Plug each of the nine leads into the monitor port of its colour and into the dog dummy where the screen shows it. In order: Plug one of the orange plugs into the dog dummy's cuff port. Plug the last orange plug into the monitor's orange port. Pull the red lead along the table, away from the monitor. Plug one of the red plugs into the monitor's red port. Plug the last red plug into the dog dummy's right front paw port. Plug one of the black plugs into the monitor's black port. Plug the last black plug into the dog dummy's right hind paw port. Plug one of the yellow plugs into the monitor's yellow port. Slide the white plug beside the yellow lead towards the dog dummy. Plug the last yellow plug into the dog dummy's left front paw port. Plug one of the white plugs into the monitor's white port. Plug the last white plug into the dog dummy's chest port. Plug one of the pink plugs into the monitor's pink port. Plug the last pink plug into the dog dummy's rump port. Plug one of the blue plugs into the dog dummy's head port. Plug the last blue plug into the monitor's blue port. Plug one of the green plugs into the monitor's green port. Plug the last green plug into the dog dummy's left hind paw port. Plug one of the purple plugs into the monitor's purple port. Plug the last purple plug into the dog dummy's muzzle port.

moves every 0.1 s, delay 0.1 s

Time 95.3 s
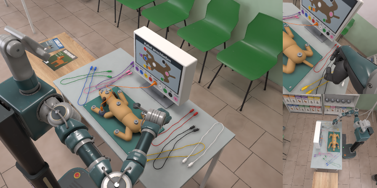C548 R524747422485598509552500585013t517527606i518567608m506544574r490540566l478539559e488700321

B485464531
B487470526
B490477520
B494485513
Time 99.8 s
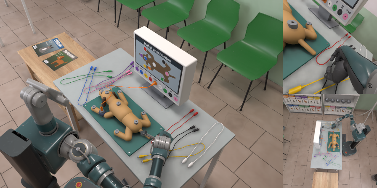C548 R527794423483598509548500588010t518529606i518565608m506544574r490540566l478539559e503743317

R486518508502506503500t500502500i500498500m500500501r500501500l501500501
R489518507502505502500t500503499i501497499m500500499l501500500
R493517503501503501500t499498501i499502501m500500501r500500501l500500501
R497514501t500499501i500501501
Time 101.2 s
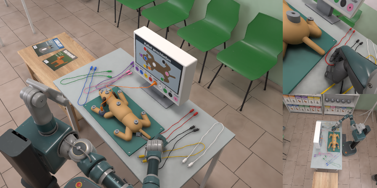C548 R522805427480597514555500584002t518534606i518560608m506543574r490540566l479539560e505742319

Rt499502500i500495500
hold
Rt499502501i500496501
Rt500502500i501496500
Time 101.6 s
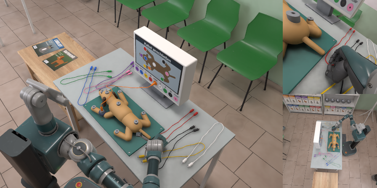C548 R522805427480597514555500583000t518537606i519555607m506543574r490540566l479539560e505742319

Rt500502500
Rt500503500i500498500
Rt500503501i500496500
Ri500496499
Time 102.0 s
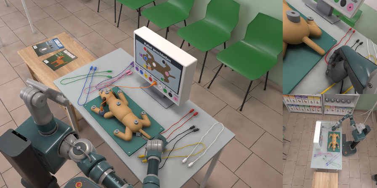C548 R522805427480597514555500584000t518539606i519552608m506543574r490540566l479539560e505742319

Rt500500499i500499500
Rt501507496i502493495m500500499r500500498l500500499
Rt502512493i503488492m500500497r500500497l500500497
Rt502516491i502486490l501500497
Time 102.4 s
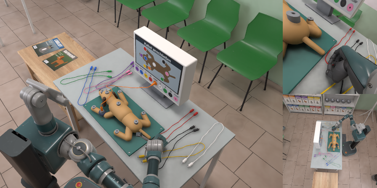C548 R522805426480597514555500583000t519539606i522551608m506543573r490540565l479539559e505742319

Rm500500497r500500497
Rm500500497r500500497l501501498
Rm500500497l501500498
Rm500500497r500500497l500500498
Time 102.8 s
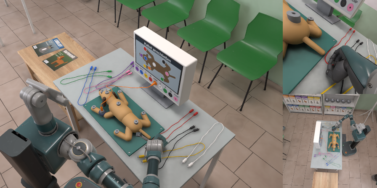C548 R522805427480597514555500584000t518539606i519551608m506544570r490540562l479539556e505742319

Rm500500497l500500498
R497501498m500500497r500500497l500500498
R491497492m500500497l500501498e490506490
R483494485501500501500m500500497r500501498l500501498
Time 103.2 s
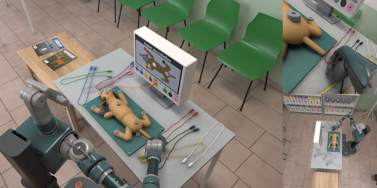C548 R521805426480597513555500584000t518539606i519551608m506544566r490540559l479540553e504743318

R474493480503500504500m500501498
R468494478505500508500t501511494i502489493m500501498r499501499l500501499
R464494480507500510500t501507496i502492495m500501499r499501499l500501499e464506473
R463494483507500511500e464507475
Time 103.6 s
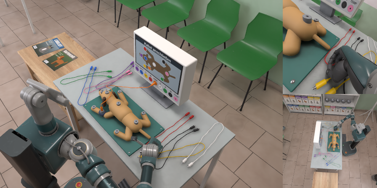C548 R512803419475595517555500583000t518539606i519551608m506544563r490541557l479541552e495745310

R462495484508500512500t501508496r500501499e463504478
R464496485508500512500r500502499e463504481
R467497485507500511500e463504483
R472499487505500509500
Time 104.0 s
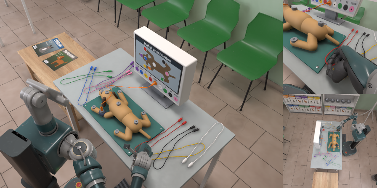C548 R497801412460588527555499583000t517539607i519551608m506545562r490542556l478542551e480747300

R478500490503500506500
R485500493
R492500497500499501500
hold
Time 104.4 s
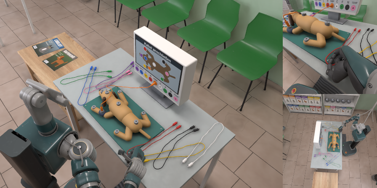C548 R487800407453582532556500583000t517539607i519551608m506545562r490543556l478542551e468747295

hold
hold
hold
hold
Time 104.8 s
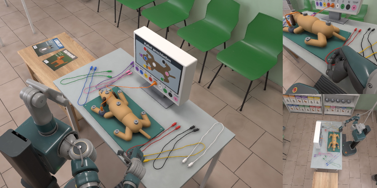C548 R487800407452582531555500584000t517539607i519551608m506545562r490543556l478542551e468747296

R500501502
hold
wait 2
R499501501t501507496i501493495
R499503501t500502498i500500498m500499503r500498502l500499501
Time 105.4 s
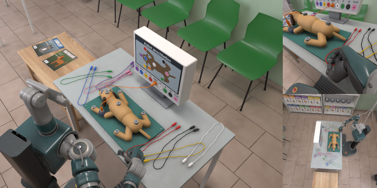C548 R487801407452582531555500584000t517539607i519551608m506545562r490543556l478542551e469747296

Rt500494500i499509499m500499507r500499503l501498505
Rt500488501i498514500m500498509r500499506
Rt500488502i498514501m500500508r500499505l501499507
Ri499508500
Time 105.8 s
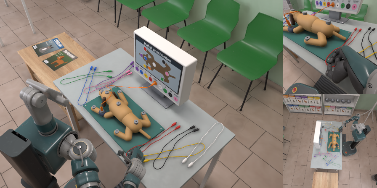C548 R487801407452582531555500584002t517534606i518559607m506543569r490542559l479540555e469747296

Rt500498499m500501503r500500502
R500498502r500500502
R504487505r500500502
R508474508r500500502
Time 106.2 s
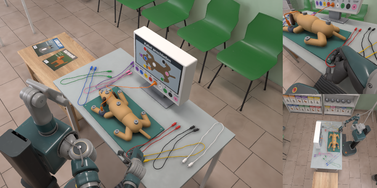C548 R487801407452582531555500584013t517527606i517567607m506544574r490541564l479539559e470746296

R510460509r500500502e508502503
R510453508500501501500
R510458505495503504500r500499501
R510471504490505507500
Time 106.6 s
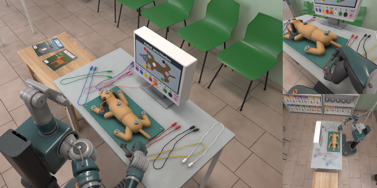C548 R491786410452582532555500583013t517528606i517567607m506544574r490541566l479539559e473747297

R512486505487507508500
R514496506486509508500
R515502506485511507500
R516505507485512506500
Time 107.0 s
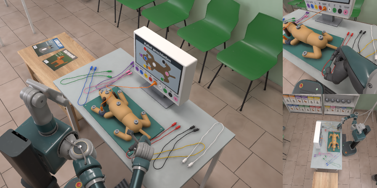C548 R496778411446581523562520576013t517528606i517567607m506544574r490540566l479539559e484741302

R517506508485513505500
R518505509486514503500
R519505510487515501500
R519505510487515501500
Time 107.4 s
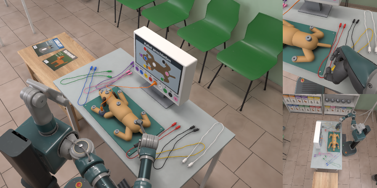C548 R503781414443581516572539557013t517527606i517567607m506544574r490540566l479539559e496736310

R518505511488516500500
R519504512489517498500
R519503513490517497500
R519503513490517496500
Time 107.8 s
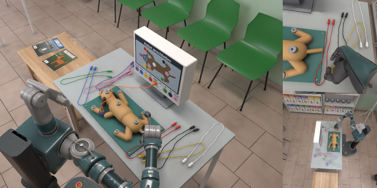C548 R511783419447583515582547532013t517528606i517567607m506544574r490540566l479539559e506735320

R518502514491517495500
R518501514492517494500
R518500514494518494500
R518500514495518493500
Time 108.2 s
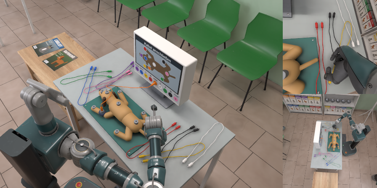C548 R521784425457589517590543501013t517528606i517567607m506544574r490540566l479539559e516736335

R517499515495518492500
R516498516496517491500
R515496517497517490500
R515495516498517489500
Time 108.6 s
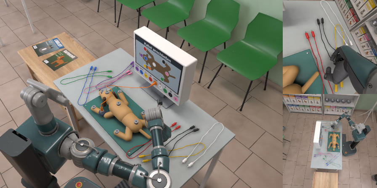C548 R528784431470593520591534478013t517528606i517567607m506544574r490540566l479539559e521737344

R514495517499517489500
R513495517500517489500
R512494518501516488500
R511493517502515488500e506496527
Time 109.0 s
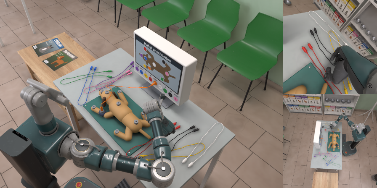C548 R535782438489597524587521456013t517528606i517567607m506544574r490540566l479539559e525738356

R510494518503515487500e505493527
R509493518503515487500e503497527
R508495519504515487500
R507497519505514487500
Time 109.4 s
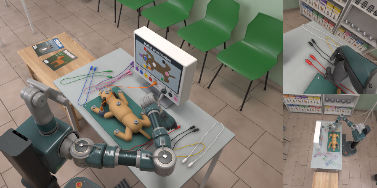C548 R542779447515595527576507436013t517528606i517567607m506544574r490540566l479539559e527737371

R507505519506513487500
R507515518505511488500e500504524
R506527513503507493500e499505519
R505534507e499507511
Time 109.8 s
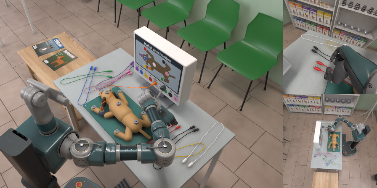C548 R546783455535589530564500424013t517527606i517567607m506544574r490540566l479539559e527739381

R503533502
R501526500
R499513500
hold
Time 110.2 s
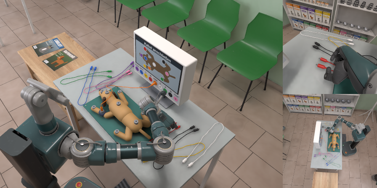C548 R548795456536588530563500423013t517527606i517567607m506544574r490540566l479539559e526742382

hold
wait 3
R498498499
R498498498
hold
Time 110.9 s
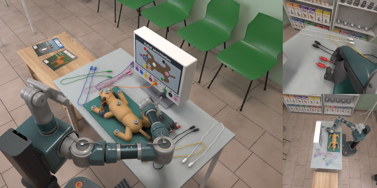C548 R547796456536589530564500423013t517527606i517567607m506544574r490540566l479539559e526742382

hold
hold
R502502505500499499500
R506506510
R509509514
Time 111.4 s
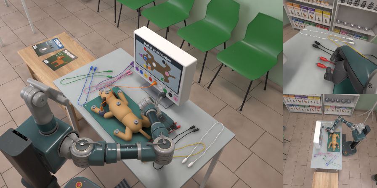C548 R548796457536588530564500423013t517527606i517567607m506544574r490540566l479539559e526742382

R509511514
R505511509
R501511503
R499508500
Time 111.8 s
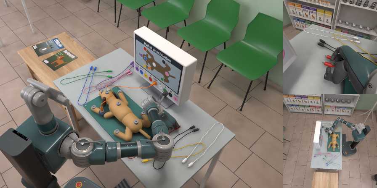C548 R551801462536588530564500423013t517527606i517567607m506544574r490540566l479539559e526744388

R499505500
R497502502
R494502504
R493502506
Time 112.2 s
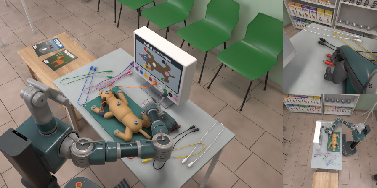C548 R551803462536588530564500423013t517527606i517567607m506544574r490540566l479539559e526745388

R493502506i500499501
R496503502
R499505498
R501507497
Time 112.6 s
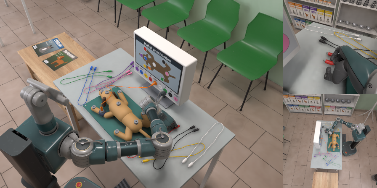C548 R549803464537588530564499423012t517528606i518565608m506544574r490540566l479539559e525745390

R500509498i499501501
R500507499
hold
Ri500501500
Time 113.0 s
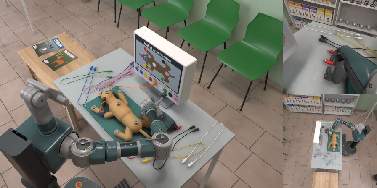C548 R550805464536588530564500423012t518528606i517566608m506544574r490540566l479539559e525746390

Rt500499501
Rt500502501i500497500
Rt500504501i500495500
hold
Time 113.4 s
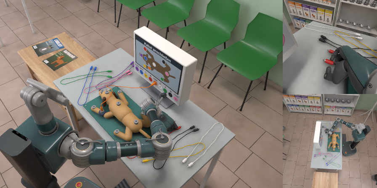C548 R550805464536588530564500423011t518528606i518565608m506544574r490540566l479539559e525746390

Rt499504500i500495500
Ri500495500
hold
Ri500501500
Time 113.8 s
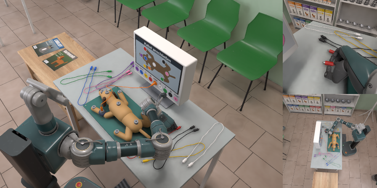C548 R550805464536588530564500423004t518532606i518559608m506544574r490540566l479539559e525746390

Rt500503499i501496498m500500499r500500499l500500499
Rt501509496i502491495m500500497r500500497l500500497
Rt501512494i503487493
Rm500500497r500500497
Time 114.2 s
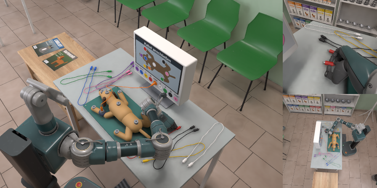C548 R550805464536588530564500423002t519534605i519558606m507544572r490540564l479540558e525746390

Rt500513494i500487494m500500497r500500497l501501498
Ri496489495m500500497r500500497l501501498
Rt501513494m500500497r500500497l501501498
Ri497488493m500500497r500500497l500500498
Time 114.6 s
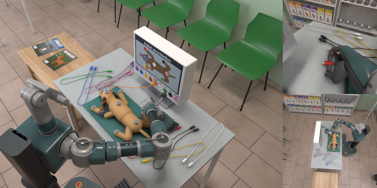C548 R550805464536588530564500423001t518534605i524557607m507544569r490540561l479540555e525746390

R499501499
R499497499t502513493m500500497r500501497l500500498
R499491499
R498483500t502511494i501489494m500500497l500501498
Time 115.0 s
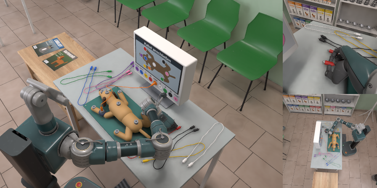C548 R550805464536588530564500423001t519534606i520557607m507544565r490540558l479541553e525746390

R496475502t501507496i500493497m500501498r499501499
R494464505500499499500t501505498i499495498
R493452508499499498500r499502499
R491447510499499497500
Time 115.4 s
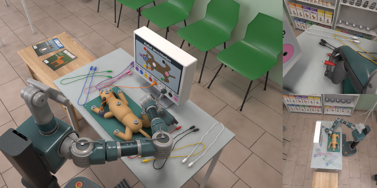C548 R549793465537588530565499424002t520534606i519558608m507545563r490541556l478541551e526741391

R489447512499499497500
R486449516500499497500
R483452521500500496500e488436525
R478460528499500496500e481427533
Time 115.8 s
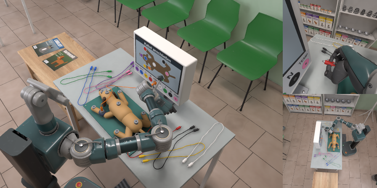C548 R545774470539587530566496425003t520534606i519558608m507545563r490542556l478541551e525735395

R474463532499500496500t500506497i501494497e474435539
R468474538499500497500t500508496i501492496e470456542
R467486540500499497500t500507496i501493496e467469545
R466492542500499497500t500505497i500494497e467483546
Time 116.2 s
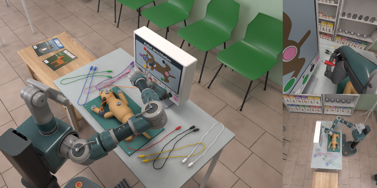C548 R533760485544585529566492425002t519534606i519558608m507545563r490543556l478541551e511707415

R465496543500499497500e468495545
R465502543499499497500t500506497e463498545
R465505542500499497500t500505498e461502544
R467512540500499497500
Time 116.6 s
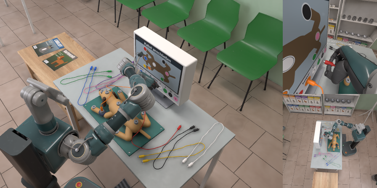C548 R519759503547583529566488426002t519534606i518558608m507545563r490543556l478541551e496705433

R471521535500499497500t500506497
R483531526500498497500t500508496i501492496
R494534516t500506497i501494497e489530519
R503530509500499498500
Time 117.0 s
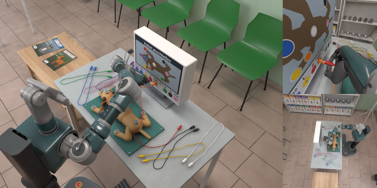C548 R510769517550582529567485427002t519534606i518558608m507545563r490543556l478541551e487715445

R505522506t500505498
R502511504
hold
Rt499507497i501493496
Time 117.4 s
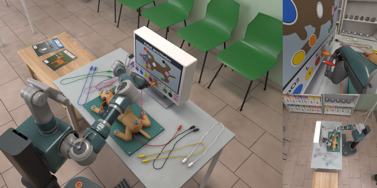C548 R512777519551581529567484428003t519534606i518558608m507545563r490543556l478541551e486720447

hold
R500499500
R501499503498501502500
R503499506497501504500
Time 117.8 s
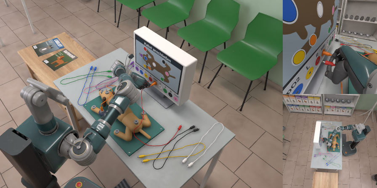C548 R512777519550581529567484428002t518534606i518558608m507545563r490543556l478541551e485720447

R503499506497501503500
R502499504498500502500
R502499503
R502499502500500500500
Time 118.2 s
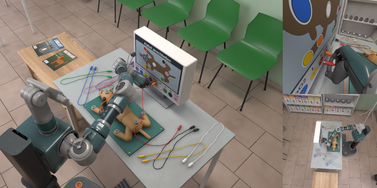C548 R513777521547584525567484427002t518534606i518558608m507545563r490543556l478541551e483721449

R502499502i501492496
R502499502i501493497
R500498503
R498497504i502492496
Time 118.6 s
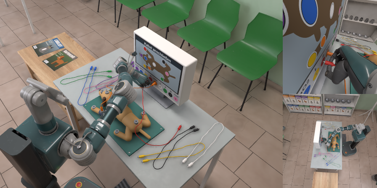C548 R514777523547584525567484427002t518534606i518558608m507545563r490543556l478541551e482722450

R498497504t501509496i502490495
R499498504t501510495i502489494
Rt502511494i502488493
Rt502512494i503486493
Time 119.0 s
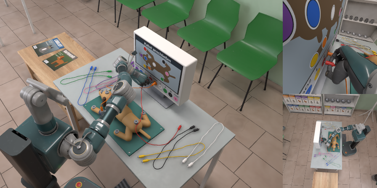C548 R514776523547584525567484427002t517535606i518558608m507545563r490543556l478541551e481723450

R500499501t502514493i503485491
hold
Rt503516491i504483489
R500499502t504524485i505476482
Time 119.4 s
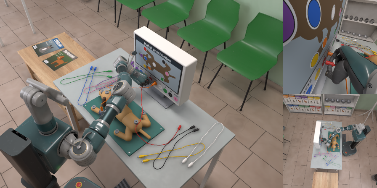C548 R514776523547584525567484427001t517535605i519558608m507545563r490543556l478541551e481723450

R500499504t504524484i506475481
R502499505t504525484
R503498507
R504498507
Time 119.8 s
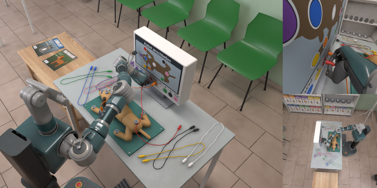C548 R514776524547584525567484427000t517536605i518558608m507545563r490543556l478541551e480724451

R505498508
hold
R503499506
hold
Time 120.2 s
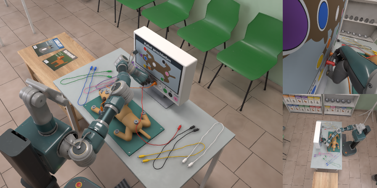C548 R515776525547585525566484427000t516537605i518559608m507545563r490543556l478541551e478725452

R502499504
Rt505522485i506474482
R500499501t505519488i505477485
R498500499t504514492i504482490e506500496
R498500499t501505497i501493497
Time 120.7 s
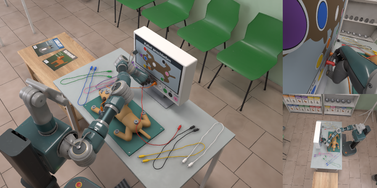C548 R515776525548584525567484427000t517537605i518559608m507545563r490543556l478541551e480725451

Rt499500500i500500501
R499500501t499499500i500501500
Rt499499500i500501500
Rt500498501i500501499
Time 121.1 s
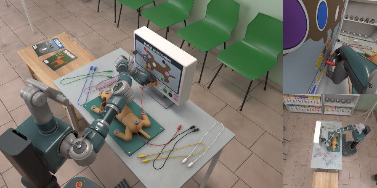C548 R515776525547584525567484427003t516535605i518561609m507545563r490543556l478541551e480725451

Rt500497500i500502499
Rt500497500i500503499
Rt500499499
Rm500500501r500500501l500500501
